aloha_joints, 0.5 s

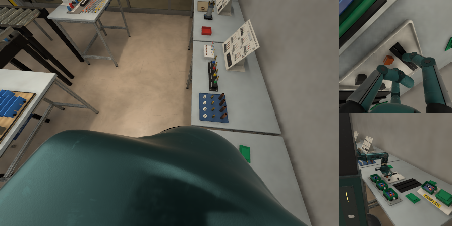R joints 87 6 86 -9 -102 -42, 124 -363 20, 31 -33 -89, 62 -64 45, 39, tips 0 30 107, 23 13 152, -24 14 153. Torso joints 836. Base. Camera 85 27 859, 39 19 -90, 43 -90 0
[1.524, 0.107, 1.497, -0.152, -1.775, -0.735, 0.27, 0.000, 0.030, 0.107, 0.023, 0.013, 0.152, -0.024, 0.014, 0.153, 0.836, 0.000, 0.000, 0.000]

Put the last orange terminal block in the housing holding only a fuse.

[1.538, 0.073, 1.574, -0.157, -1.817, -0.757, 0.27, 0.000, 0.030, 0.107, 0.024, 0.014, 0.153, -0.024, 0.014, 0.153, 0.835, 0.000, 0.000, 0.000]
